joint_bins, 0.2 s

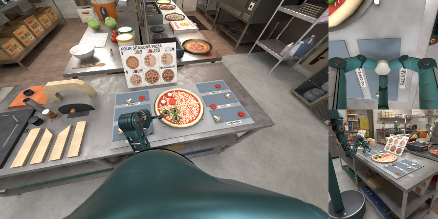R joints -18 10 140 -35 -113 -151, 405 44 57, 10 1 -99, -83 56 -8, 26, tips 0 -22 136, 17 10 137, -19 11 136. Torso joints 626. Base. Head -10 55. Camera 101 -13 650, 56 -10 -82, -18 -98 0

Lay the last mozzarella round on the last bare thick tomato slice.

152 143 112 136 129 122 19 128 128 128 128 128 128 128 128 128 128 128 128 128 128 128
